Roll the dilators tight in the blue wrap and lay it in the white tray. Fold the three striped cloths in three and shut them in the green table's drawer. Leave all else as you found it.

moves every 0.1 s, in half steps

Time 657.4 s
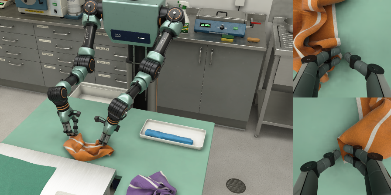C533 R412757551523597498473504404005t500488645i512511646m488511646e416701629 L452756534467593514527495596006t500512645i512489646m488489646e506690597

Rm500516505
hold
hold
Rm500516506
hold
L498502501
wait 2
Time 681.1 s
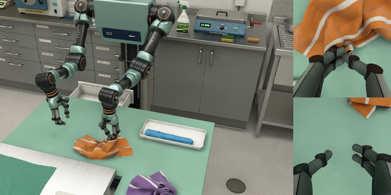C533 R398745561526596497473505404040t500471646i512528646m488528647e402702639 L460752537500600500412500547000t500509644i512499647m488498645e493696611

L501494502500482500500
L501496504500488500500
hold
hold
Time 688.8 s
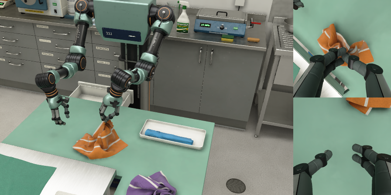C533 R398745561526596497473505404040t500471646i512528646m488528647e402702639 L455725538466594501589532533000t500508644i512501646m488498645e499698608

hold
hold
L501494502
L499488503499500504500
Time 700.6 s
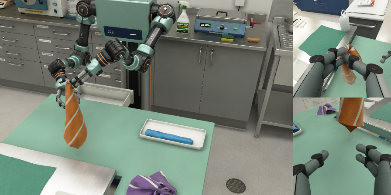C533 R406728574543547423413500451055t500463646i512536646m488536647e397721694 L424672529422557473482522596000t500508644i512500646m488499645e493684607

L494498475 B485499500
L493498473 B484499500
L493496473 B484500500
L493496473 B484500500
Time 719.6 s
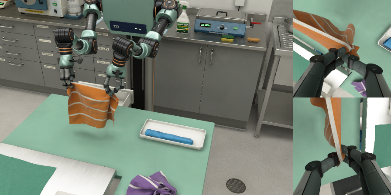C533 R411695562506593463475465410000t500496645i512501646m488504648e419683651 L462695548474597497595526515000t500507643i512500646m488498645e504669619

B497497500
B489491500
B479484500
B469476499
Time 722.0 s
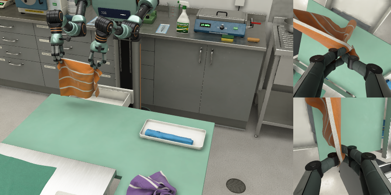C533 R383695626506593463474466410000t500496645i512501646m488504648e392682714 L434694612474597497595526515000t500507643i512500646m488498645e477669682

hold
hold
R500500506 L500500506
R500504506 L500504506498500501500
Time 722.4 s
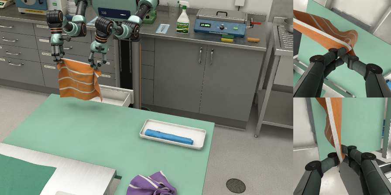C533 R383695626506593463474466410000t500496645i512501646m488504648e392683714 L434695612474597497595526515000t500507643i512500646m488498645e477669682

R501512504 L501512504497500503500
R501518504502498499500 L501516504497500503500
R499524504503498497500 L502524506495502504500
R497528505 L499528504493502504500
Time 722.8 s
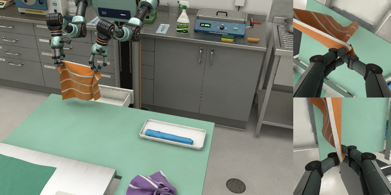C533 R383699627507593465474467409000t500496645i512501646m488504648e392684715 L434699612471596494595529513000t500507643i512500646m488498645e477674684

R497532505501500497500 L499534504493500504500
R499532503 L501534504493500504500
R499530496498500501500 L499530498490500503500
R498532492496500501500 L499530492490500501500
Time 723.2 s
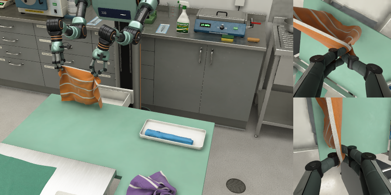C533 R383707626508593464474467409000t500496645i512501646m488504648e392687717 L434707611469594489594532511000t500507643i512500646m488498645e478681687

R495530485495500504500 L495530485492500501500
R493528479495500504500 L493528479492500501500
R493526473494500502500 L491528473490500501500
R490524470492500502500 L493526471490500501500
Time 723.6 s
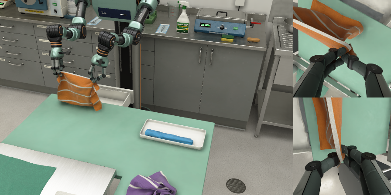C533 R381713620506592461474464410000t500496645i512501646m488504648e391687717 L432713606468593483594534509000t500507643i512500646m488498645e478682688

R490524470492500502500 L493524471490500501500
R493524471493500504500i500482490 L493524471489498499500
R493522473493500504500 L493522473487498500500
R493522473492500502500 L491522473488500502500
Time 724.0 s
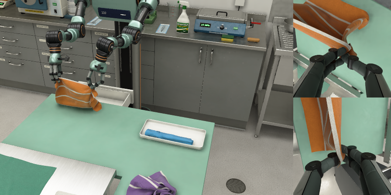C533 R379719613504590457475459412000t500496645i512501646m488503648e390685716 L430719599468592475594534507000t500507643i512500646m488498645e478680687

R492522475492500502500 L492522475486500502500
R492522475490500503500 L494522475486498502500
R492522475490500503500 L493522477486498502500
R492520475490500503500 L494520475485500501500
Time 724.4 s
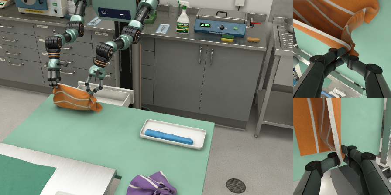C533 R378723608502588452476454415000t500496645i512501646m488503648e389683715 L429723593467589468593536505000t500507643i512500646m488498645e478679686

R492518475491500505500 L492518475485500501500
R493516477491500505500 L493514477486498502500
R494512481492500502500 L494512483490498501500
R496508487494500502500 L498510488492500501500
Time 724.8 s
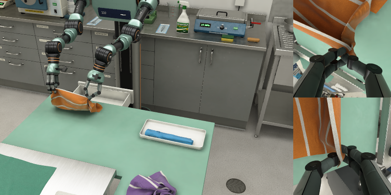C533 R376728602500585447477448418000t500496645i512500646m488503648e387679713 L427728587467585459593537502000t500506643i512500646m488503643e478677685

R498502492 L498504492494500502500
R499502498 L499502498496500501500
R501498502498500501500
R501496504
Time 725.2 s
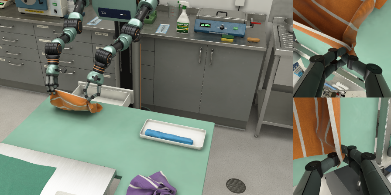C533 R375729600499584446477447418000t500496645i512500646m488503648e387676711 L426729586466584457593538501000t500506643i512500646m488503643e477676685

hold
hold
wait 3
R501496508 L502496506
hold
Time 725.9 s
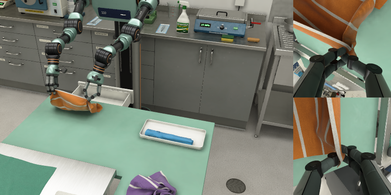C533 R375728600499584446477447418000t500496645i512500646m488503648e387677712 L426729586466584457593538501000t500506643i512500646m488503643e477676685

hold
hold
B504500500
B514500501
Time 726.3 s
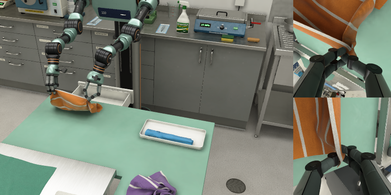C533 R375728601499584446477447418000t500496645i512500646m488503648e387677712 L426729586466584457593538501000t500506643i512500646m488503643e477676685

B526500502
B533501502
B532501502
Li500520488 B522500501
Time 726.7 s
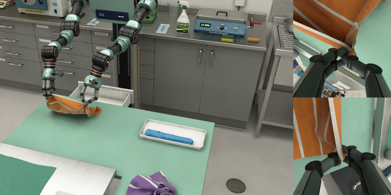C533 R373729590499584446478447418000t500496645i512500646m488503648e384677699 L424729575466584457593538502000t500506643i512500647m488503643e475675673

hold
hold
hold
hold
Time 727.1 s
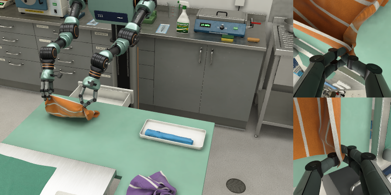C533 R373728587499584445478447418000t500496645i512500646m488503648e384679698 L424728572466584457593538502000t500506643i512500646m488503643e474677672

hold
hold
hold
hold
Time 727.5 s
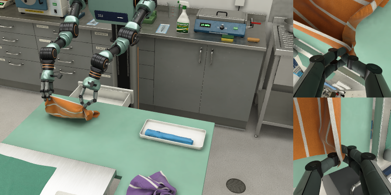C533 R372729586500584446478447418000t500496645i512500646m488503648e384677698 L424729571467584457593538502000t500506643i512500646m488503643e474675671

hold
hold
hold
R499500504 L502500506
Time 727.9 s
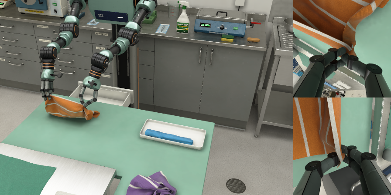C533 R373728586499584446478447418000t500496645i512500646m488503648e384678698 L424728572466584457593538502000t500506643i512500646m488503643e474676671

R501500508 L502500508
R503502516502500499500 L503502516502500499500
R505504523504500499500 L505502523504500499500
R505506528504500499500 L507508529504500499500
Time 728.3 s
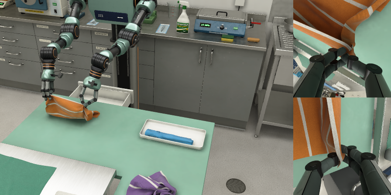C533 R373729588500585447477448418000t500496645i512500646m488503648e384681699 L424730574467585458593537502000t500506643i512500646m488503643e474679673

R506512534506500498500 L506510532506500498500
R505514536506500498500 L507514536506500498500
R505516536506500498500 L507514536506500498500
R507516536508500498500 L507516536508500498500
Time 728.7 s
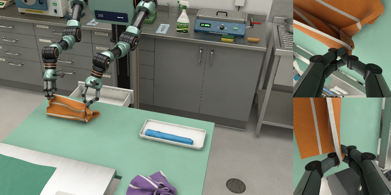C533 R374732594501587450477451416000t500496645i512500646m488503648e386688704 L425732580468586461593536504000t500506643i512500646m488503643e475686677

R507516536508500499500 L507516536508500498500
R507518536508502499500 L507518536508502498500
R508518531508502498500 L508518533508502498500
R507516529510500497500 L507518529510500497500
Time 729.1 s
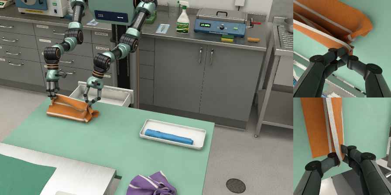C533 R376737602502590455475457413000t500496645i512501646m488503648e387692707 L427737588469589467594534505000t500506643i512500646m488503643e475691681

R507518529512500498500 L507520529511498494500
R507520529512500498500 L507520529513498494500
R508520527514500498500 L508520527513500494500
R508520525514500498500 L508520525515500493500
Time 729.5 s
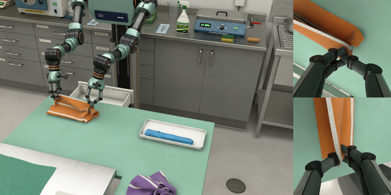C533 R377742608503593464474466410000t500496645i512501646m488503648e388694708 L428742593473593475595530509000t500506643i512500646m488503643e474692682

R508520525514500498500 L508520525514500491500
R508522525515500500500 L506520525512498492500
R508520525515502500500 L507522527513498494500
R508520527514502498500 L508522527513500494500
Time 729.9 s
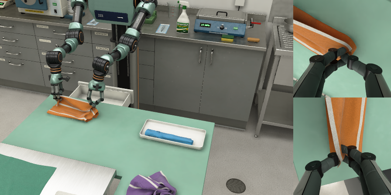C533 R378746612504596473474474407000t500496645i512501646m488503648e388693707 L430746598478596482596524512000t500506643i512500646m488503643e474691682

R508522527514500498500 L508520527512500492500
R507522527514500498500 L507520527512500490500
R507520527514500498500 L507520527511500488500
R507520527512500498500 L506518525509498489500
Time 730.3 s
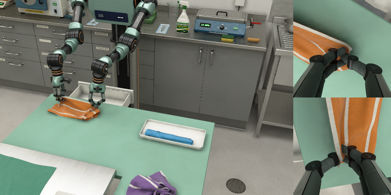C533 R380752618505599484473486405000t500496645i512501646m488503648e388692707 L431752604485599492598516514000t500506643i512500646m488503643e473690681

R505516523512500498500 L505516523508498491500
R507514521510500499500 L507516521508500491500
R505510515508500498500 L505512517506500494500
R504508513506500498500 L504506513
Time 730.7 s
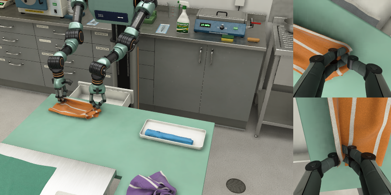C533 R381755622506599491473493404000t500496645i512501646m488503648e388692707 L432755607491600497598509515000t500506643i512500646m488503643e471689681

R501502508 L503502510501500497500
hold
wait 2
R501498504
hold
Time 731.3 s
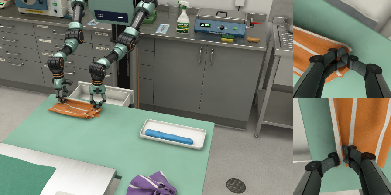C533 R382756623507599492473495404000t500496645i512501646m488503648e388692707 L433756608492600498598508516000t500506643i512500646m488503643e471689682

L503498501
L502498499
hold
hold
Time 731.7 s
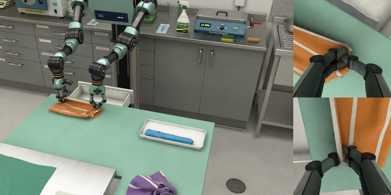C533 R382756623507599492473495404000t500496645i512501646m488503648e388692707 L433756608492600498598508516000t500506643i512500646m488503643e471689681

hold
L501494504t500484490i500516490m500508495
Lt500498498i500499497m500493501
L501494504t500516502i500479500m500481503
L501496504t500521503i500473501m500475503
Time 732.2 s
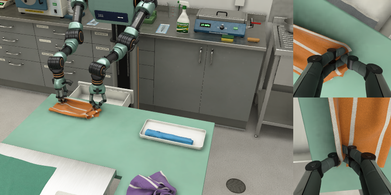C533 R382756623507599492473495404000t500496645i512501646m488503648e388692707 L433756608492600498598508516000t500507642i512495646m488497644e471689681

Lt500526504i500473501
Lt500514501i500485500m500483501
Lt500505500i500495499
hold
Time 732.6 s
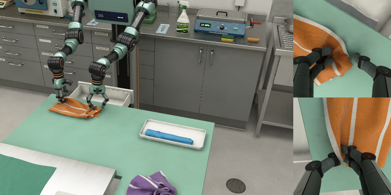C533 R382756623507599492473495404000t500496645i512501646m488503648e388692707 L433756608492600498598508516040t500530645i512471646m488474646e471689681

Li500501500
hold
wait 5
L501492504t500498500i500501500m500501500
L501486504t500491498i500507499m500507499
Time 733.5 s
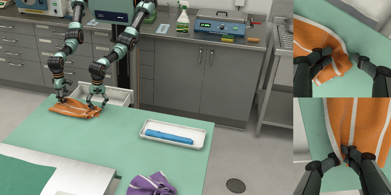C533 R382756623507599492473495404000t500496645i512501646m488503648e388692707 L433755608492600498598508516040t500529645i512472646m488472646e471689681

L501478504t500498500i500502500m500502500
L501470502t500490497i500508498m500508498
L501472502502494499500t500502501i500499501m500499501
L501478504502488499500m500499501
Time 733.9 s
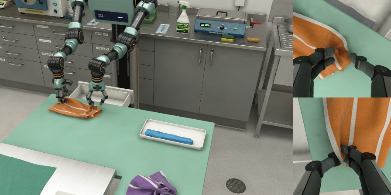C533 R382756623507599492473495404000t500496645i512501646m488503648e388692707 L433751608493600498598508517027t500522644i512478645m488478645e471689681

L503482503502482499500
L503486503502478499500
L503486501502476499500
L503488503502478499500
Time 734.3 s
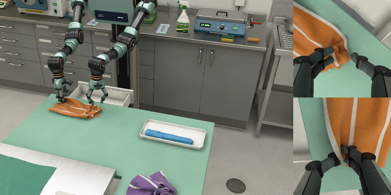C533 R382756623507599492473495404000t500496645i512501646m488503648e388692707 L433748608493600499595507530034t500526645i512475647m488475647e471689681

L505488503502478499500
L505490503504478499500
L506490500504476499500
L507490502502478499500
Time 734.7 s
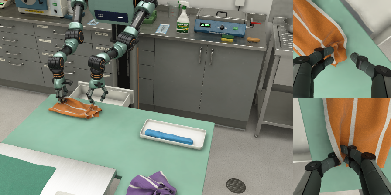C533 R382756623507599492473495404000t500496645i512501646m488503648e388692707 L434746608494600500588505547034t500526645i512475647m488475647e471688681

L508492504502478499500
L508494504502478499500
L509492501502476499500
L509494501502476499500
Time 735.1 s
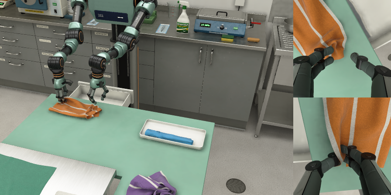C533 R382756623507599492473495404000t500496645i512501646m488503648e388692707 L435745608495600501579504561034t500526645i512475647m488475647e471688681

L511494501502478499500
L511494501504478499500
L511496503504476499500
L511496503502478499500
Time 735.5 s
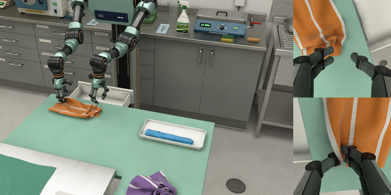C533 R382756623507599492473495404000t500496645i512501646m488503648e388692707 L437744608495600502567502574034t500526645i512475647m488475647e472688680

L511498503502480499500
L511496503502480499500
L509496501502484499500
L507498502502488499500
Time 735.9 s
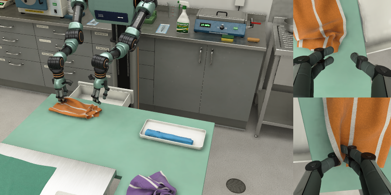C533 R382756623507599492473495404000t500496645i512501646m488503648e388692707 L439744607495600503556500583034t500526645i512475647m488475647e473688680

L505498503500492500500
L503498503500496500500
L503498503500498500500
hold
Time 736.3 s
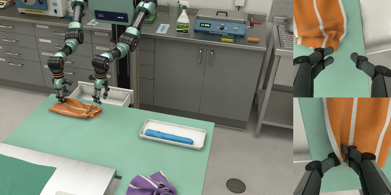C533 R382756623507599492473495404000t500496645i512501646m488503648e388692707 L440744607495600503553500585034t500526645i512475647m488475647e474689680

hold
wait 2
L501496502498498501500
L497496499496496501500
L497498497494494502500
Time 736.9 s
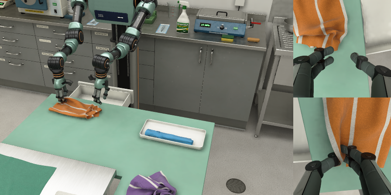C533 R382756623507599492473495404000t500496645i512501646m488503648e388692707 L440744607495600502551501586034t500526645i512475647m488475647e474689680

L497500497492494502500
L496500495490492503500
L496500495489490504500
L496502495487488504500
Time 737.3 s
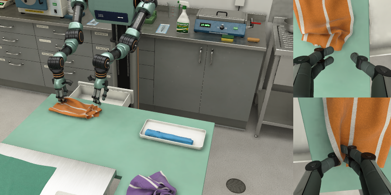C533 R382756623507599492473495404000t500496645i512501646m488503648e388692707 L439744605493600496547507588034t500526645i512475647m488475647e474692682

L494504494487488504500
L494504494489490506500
L494504495489490506500
L495508497487488504500
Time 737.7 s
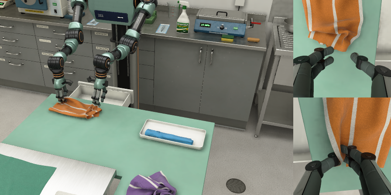C533 R382756623507599492473495404000t500496645i512501646m488503648e388692707 L438746603490598486538517591034t500526645i512475647m488475647e474695685

L494508495487488504500
L494508495487488504500
L494510495489490504500
L495514497489490504500
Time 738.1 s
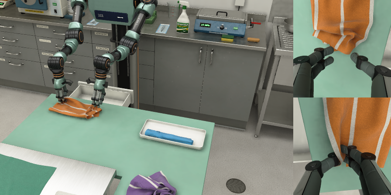C533 R382756623507599492473495404000t500496645i512501646m488503648e388692707 L436748602489596476530526592034t500526645i512475647m488475647e473699690

L493516498490492503500
L494520500494496502500
L496522501498498501500
L498522501
